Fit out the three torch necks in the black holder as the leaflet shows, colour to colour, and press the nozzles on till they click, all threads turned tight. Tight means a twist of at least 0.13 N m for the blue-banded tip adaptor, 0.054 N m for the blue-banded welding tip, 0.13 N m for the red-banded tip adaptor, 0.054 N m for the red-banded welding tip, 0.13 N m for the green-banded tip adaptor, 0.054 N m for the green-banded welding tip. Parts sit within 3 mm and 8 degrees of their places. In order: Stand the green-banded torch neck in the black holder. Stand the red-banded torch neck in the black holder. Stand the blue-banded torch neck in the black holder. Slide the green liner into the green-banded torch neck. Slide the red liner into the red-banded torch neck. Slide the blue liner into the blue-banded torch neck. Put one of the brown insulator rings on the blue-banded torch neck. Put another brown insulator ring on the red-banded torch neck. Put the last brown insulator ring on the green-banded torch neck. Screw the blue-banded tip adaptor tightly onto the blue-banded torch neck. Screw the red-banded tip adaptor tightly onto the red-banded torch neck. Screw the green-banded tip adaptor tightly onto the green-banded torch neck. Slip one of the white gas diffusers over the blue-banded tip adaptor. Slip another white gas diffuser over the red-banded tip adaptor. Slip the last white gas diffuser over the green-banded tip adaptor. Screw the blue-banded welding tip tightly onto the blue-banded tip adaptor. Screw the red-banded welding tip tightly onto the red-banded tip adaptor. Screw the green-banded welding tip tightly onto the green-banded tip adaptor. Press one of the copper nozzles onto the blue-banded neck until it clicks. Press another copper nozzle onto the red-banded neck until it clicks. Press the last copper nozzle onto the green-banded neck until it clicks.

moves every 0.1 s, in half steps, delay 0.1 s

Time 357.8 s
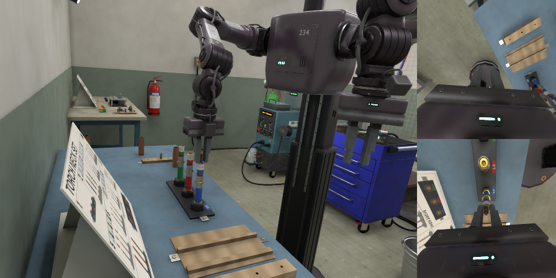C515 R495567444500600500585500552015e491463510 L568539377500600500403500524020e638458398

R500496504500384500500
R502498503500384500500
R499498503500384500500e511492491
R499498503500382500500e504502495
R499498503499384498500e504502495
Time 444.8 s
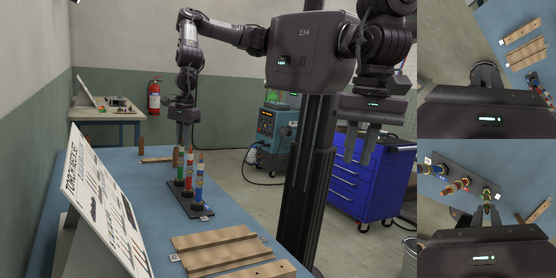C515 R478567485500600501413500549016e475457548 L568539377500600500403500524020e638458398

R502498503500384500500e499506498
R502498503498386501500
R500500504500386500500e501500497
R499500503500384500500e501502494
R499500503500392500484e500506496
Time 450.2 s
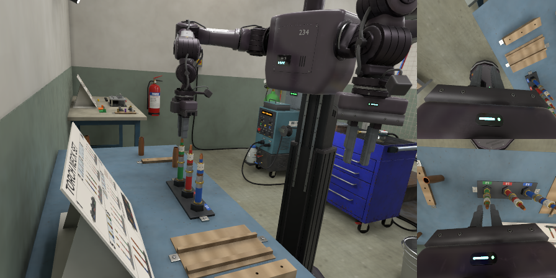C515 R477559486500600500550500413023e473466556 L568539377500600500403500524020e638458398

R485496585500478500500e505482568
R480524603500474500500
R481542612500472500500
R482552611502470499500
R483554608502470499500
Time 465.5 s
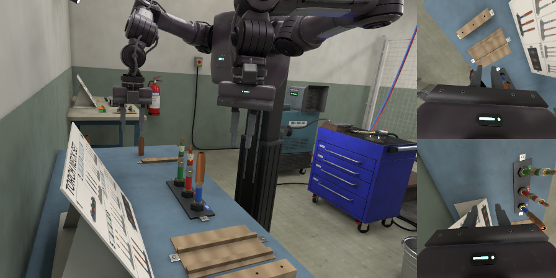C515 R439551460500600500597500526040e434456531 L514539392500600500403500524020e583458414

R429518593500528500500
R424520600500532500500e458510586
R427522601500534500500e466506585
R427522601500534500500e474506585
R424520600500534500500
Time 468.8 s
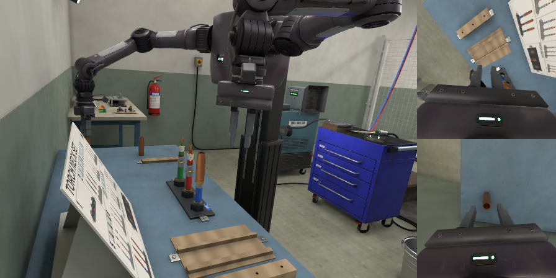C515 R365585557500600500562500421048e420475590 L514539393500600500403500524020e583458414

R502548499
R503548501
R504548502
R502548503
R501546502
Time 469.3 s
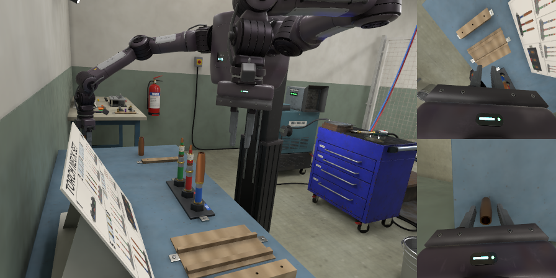C515 R365599557500600500562500421048e420484584 L514539393500600500403500524020e583458414

R503538501
R503526501501500502460
R503512501501500502460
R501502502498500501460
hold
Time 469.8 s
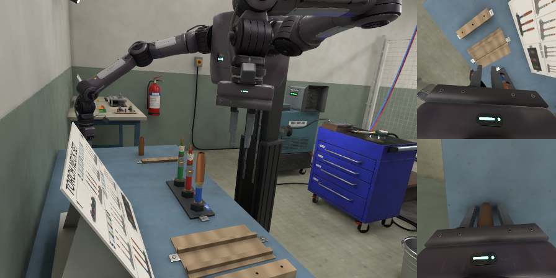C515 R365607556500600500562500421046e421491579 L514539393500600500403500524020e583458414

R504498502500500500461
hold
hold
hold
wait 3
R506474498500494500500
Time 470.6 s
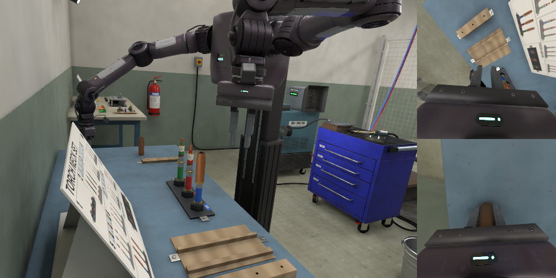C515 R365607557500600500562500421027e421491579 L514539393500600500403500524020e583458414

R515448493500488500500
R534430479500482500500e494438535
R558426461500474500500
R579434445500468500500
R590446433500466500500
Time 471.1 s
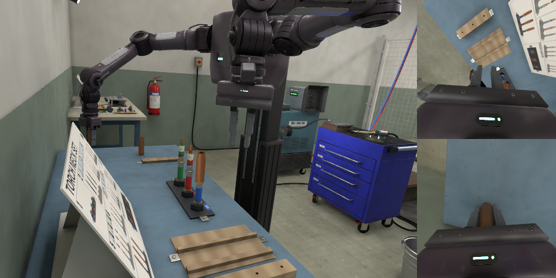C515 R374592550499600500574500433027e420478589 L514539393500600500403500524020e583458414

R594456428502466499500
R599460428502466499500e495478484
R599462428499466498500e493480478
R600462430499464498500e493484471
R600464430500464500500e492484458
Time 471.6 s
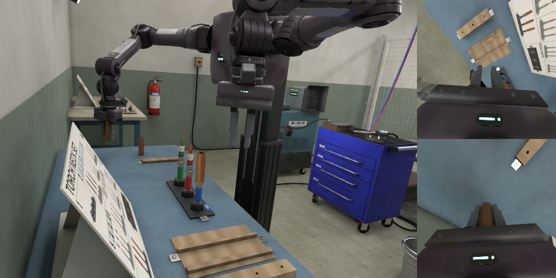C515 R400580529499600500592501461027e420471590 L514539392500600500403500524020e583458414

R599464428500466500500e492484443
R599464428499466498500
R599464428500466500500
R599462428500466500500
R600462430500466500500e507484410
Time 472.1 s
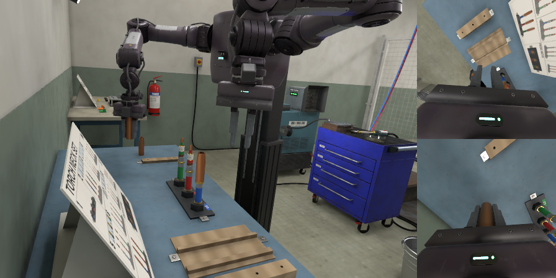C515 R428570509499600500600501494027e418467576 L514539392500600500403500524020e583457414

R600462430501464497500e512480407
R598464431501464497500e518484408
R597464429500466500500e526486403
R596464432500466500500e537484401
R598462431499466498500e548466403
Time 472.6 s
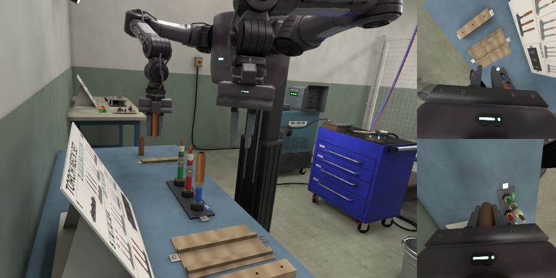C515 R455561488500600500596500528027e423463551 L514539392500600500403500524020e583458414

R598464431499466498500e559464403
R595468433498466501500e564478410
R588476437498470501500e564486422
R574490448499474498500
R556502462499480498500
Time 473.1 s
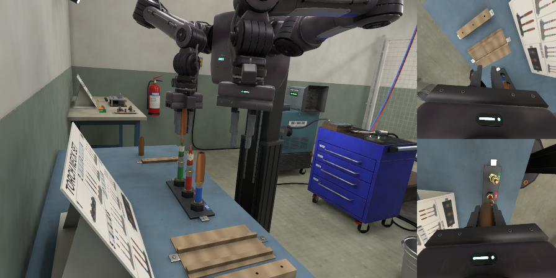C515 R480553469499600500583500556027e438455526 L514539392500600500403500524020e583458414

R532514480499486498500
R512518493498490501500
R501512502
hold
hold
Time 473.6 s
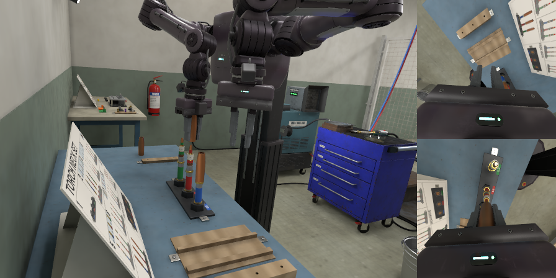C515 R486557464499600500577501564027e445457518 L514539392500600500403500524020e583458414

hold
R501498502
hold
hold
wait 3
R499498506
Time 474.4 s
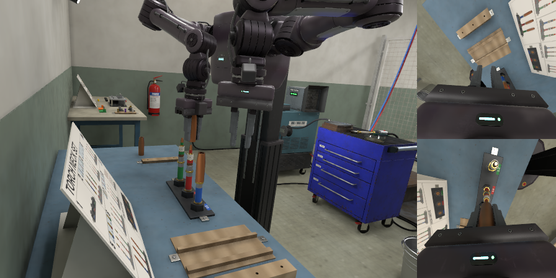C515 R486557464499600500577501564027e445458518 L514539392500600500403500524020e583458414

hold
hold
hold
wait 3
R501518502
R503538501502500499500
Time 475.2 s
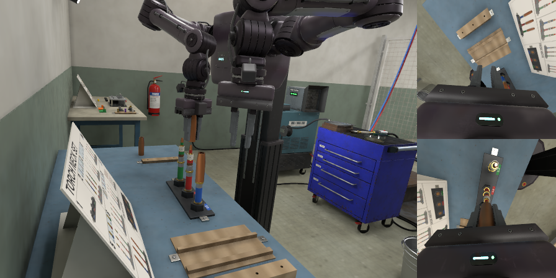C515 R486557464499600499577501564027e445458518 L514539392500600500403500524020e583458414

R501544502
R499538503
R500530504
R502520503
R499510503
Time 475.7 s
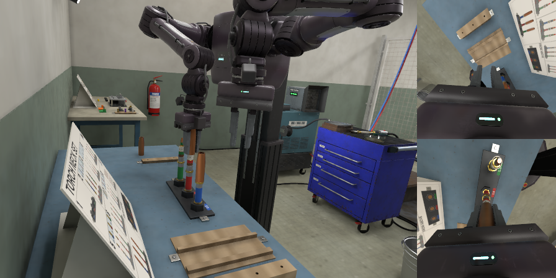C515 R486568464500600501577500564027e446464516 L514539392500600500403500524020e583458414

hold
hold
hold
R502514503
R502532503e505516492
R501538502e508518490
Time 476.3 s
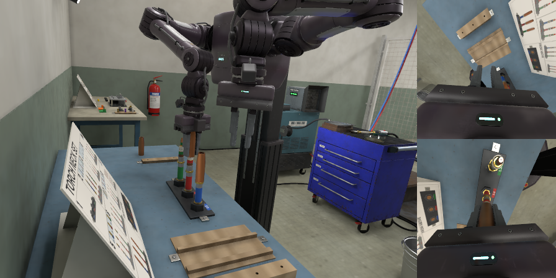C515 R486570464500600501577500564027e446466516 L514539392500600500403500524020e583458414

R499536503
R500528504
R499518503497500499500
R501516502
R502518503
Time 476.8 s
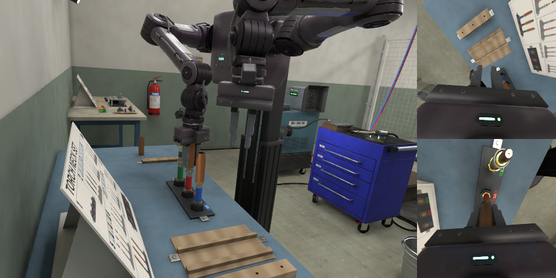C515 R486579464500600500577500564027e448471515 L514539392500600500403500524020e583458414

R502518503
R499520503
R499516503
hold
hold
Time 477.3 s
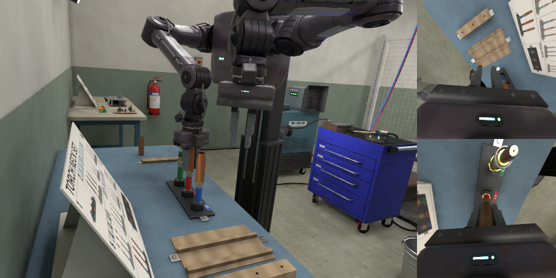C515 R486582464500600500577500564027e448473514 L514539393500600500403500524020e583458414

R502506503
R502500503500500500513
hold
hold
hold
hold
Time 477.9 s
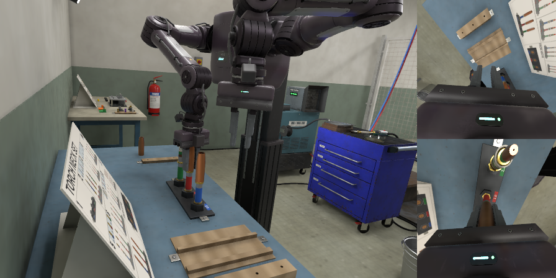C515 R486582464500600500577500564029e448473514 L514539392500600500403500524020e583458414

R499498503
hold
hold
hold
R500496504
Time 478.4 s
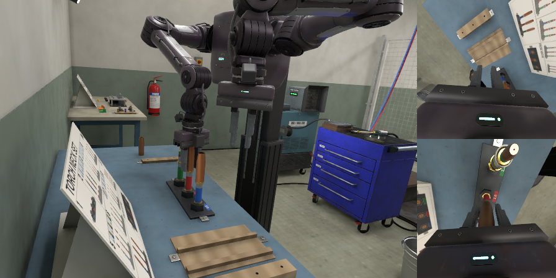C515 R486582464500600500577500564040e448473514 L514539392500600500403500524020e583458414

R500474504
R499450503
R501434502e498458504
R502428503
R501424502
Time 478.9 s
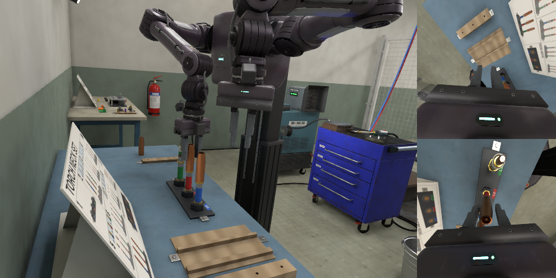C515 R486570464500600500577500564040e446467516 L514539392500600500403500524020e583458414

R497424507500502500508
R490432521500510500500
R479442537500518500500
R462464567502526499500e453480553
R445488592502532499500e445478570
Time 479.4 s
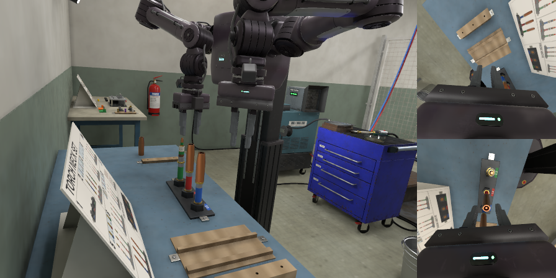C515 R483552469500600499583500556047e441456522 L514539392500600500403500524020e583458414

R437508606500536500500e445480582
R436520609500536500500e446494591
R438526611500536500500e449512599
R438526611500538500500
R436526609502536499500
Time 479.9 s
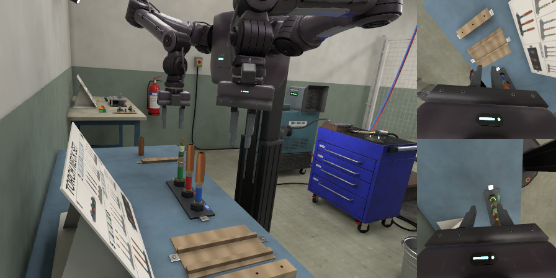C515 R465556499500600499597500524048e425453547 L514539392500600500403500524020e583458414

R436528609502536499500
R436528609500536500500
R435528610501536502500
R436526609501536502500
R436526609500538500500
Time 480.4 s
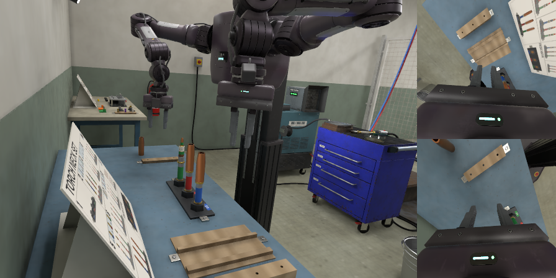C515 R448564529500600500599500489048e420460585 L514539393500600500403500524020e583458414

R436528609500538500500e554546648
R436530609500536500500e565544629
R439532605503536501500e571532604
R444534595501534502500
R455538578501528502500
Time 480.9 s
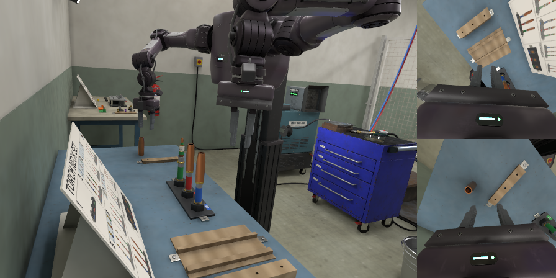C515 R430572558501600500590499455048e436471622 L514539393500600500403500524020e583458414

R469538555501522502500
R482534531500514500500
R493526511500510500500
R499512503
R503502501
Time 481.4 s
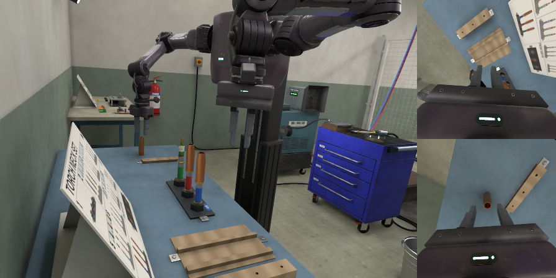C515 R424582568500600500581500442048e443473629 L514539393500600500403500524020e583458414

hold
hold
hold
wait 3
R503500498
hold
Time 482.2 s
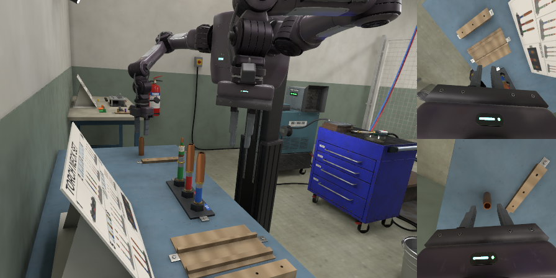C515 R424582568500600500581500442048e442473629 L514539393500600500403500524020e583458414

hold
R501498502
hold
R501502502
R501520502
R502538499
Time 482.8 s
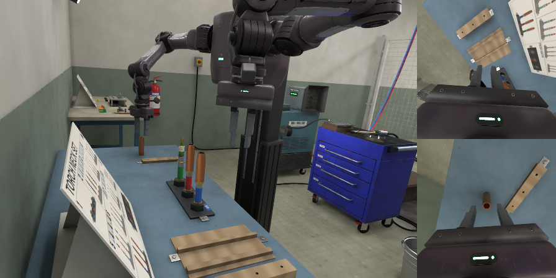C515 R424582568500600500581500442048e442473629 L514539393500600500403500524020e583458414

R502546499
R500546500e483516477
R501548502
R504548502
R501546502
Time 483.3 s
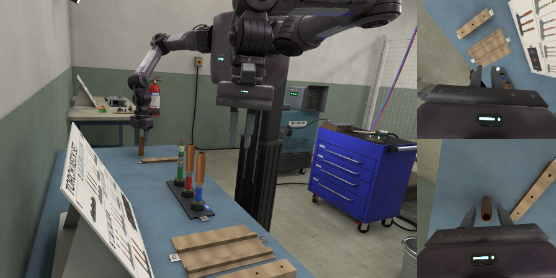C515 R424596568500600500581500442048e437476623 L514539393500600500403500524020e583458414

R501546502
R500538500
R502528499500500500460
R503514501500500500460
R501504502501500502460
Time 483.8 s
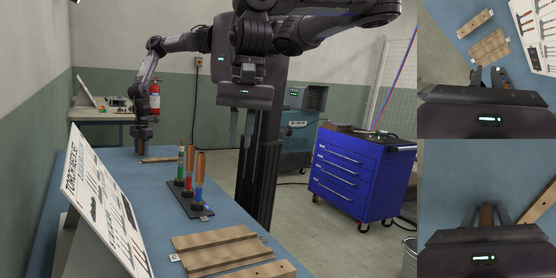C515 R424606567501600500581500442048e433480617 L514539393500600500403500524020e583458414

hold
hold
R501498502500500500468
hold
hold
hold
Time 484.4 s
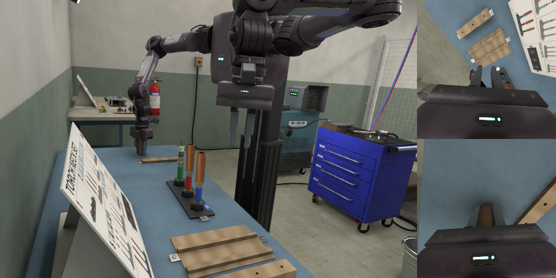C515 R424607568500600501581501442026e432480617 L514539393500600500403500524020e583458414

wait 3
R507478493498494501500
R516454480498486501500
R534440453500472500500
R550434426502460499500
R558432411500456500500
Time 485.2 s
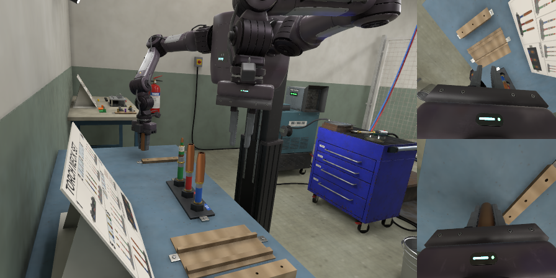C515 R429597560500600500589500455026e433479618 L514538393500600500403500524020e583458414

R563436405500454500500
R565438404502452499500e453496407
R563438405502452499500e455492391
R563438405500452500500e464490383
R566440406500454500500e471486376
